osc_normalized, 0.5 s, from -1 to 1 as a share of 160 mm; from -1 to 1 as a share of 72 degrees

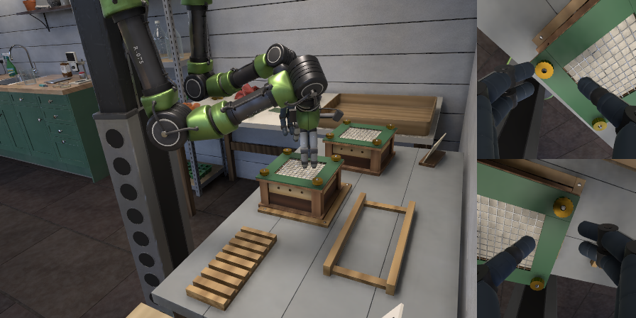R 455 -93 179, 1 0 -100, 14 -99 0, 44, tips 0 -31 145, 12 30 147, -12 31 146. L 381 85 179, 0 -1 -100, 49 -87 1, 45, tips 0 31 145, 12 -30 147, -12 -31 147. Base. Camera 564 -938 565, -31 86 -40, 95 30 -10

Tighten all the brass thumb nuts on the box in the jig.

[-0.643, 0.155, -0.028, 0.003, 0.004, 0.206, 0.29, 0.000, 0.000, 0.000, 0.000, 0.000, 0.000, 0.000, 0.000, 0.000, 0.658, -0.159, -0.029, 0.006, 0.001, 0.313, 0.29, 0.000, 0.000, 0.000, 0.000, 0.000, 0.000, 0.000, 0.000, 0.000, 0.000, 0.000, 0.000]
